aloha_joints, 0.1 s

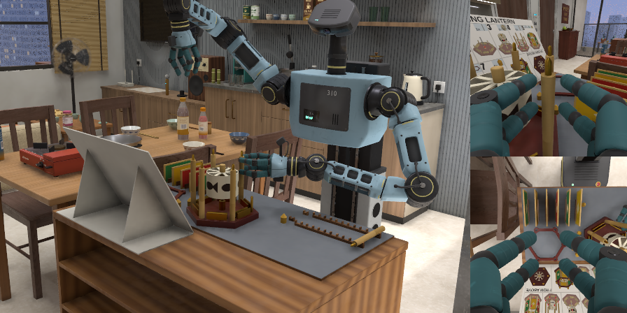R joints 162 43 -145 77 136 -115 -74, 405 -356 419, -18 0 -98, 0 100 0, 24, tips 19 -20 131, 19 20 131, -19 20 131, -19 -20 131. L joints 17 34 -59 125 -12 -17 134, 413 -84 153, 57 -82 -1, -82 -57 0, 24, tips 19 20 131, 19 -20 131, -19 -20 131, -19 20 131. Torso joints 694. Base. Camera 1582 962 590, -71 -66 -25, -68 73 2
[0.293, 0.599, -1.026, 2.187, -0.218, -0.294, 2.334, 0.22, 0.019, 0.020, 0.131, 0.019, -0.020, 0.131, -0.019, -0.020, 0.131, -0.019, 0.020, 0.131, 2.828, 0.744, -2.539, 1.340, 2.369, -2.010, -1.285, 0.21, 0.019, -0.020, 0.131, 0.019, 0.020, 0.131, -0.019, 0.020, 0.131, -0.019, -0.020, 0.131, 0.694, 0.000, 0.000, 0.000]

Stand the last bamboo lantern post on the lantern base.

[0.291, 0.714, -1.016, 2.290, -0.212, -0.341, 2.399, 0.21, 0.019, 0.021, 0.131, 0.019, -0.020, 0.131, -0.019, -0.020, 0.131, -0.019, 0.021, 0.131, 2.829, 0.746, -2.539, 1.344, 2.369, -2.007, -1.283, 0.21, 0.019, -0.020, 0.131, 0.019, 0.020, 0.131, -0.019, 0.020, 0.131, -0.019, -0.019, 0.131, 0.695, 0.000, 0.000, 0.000]
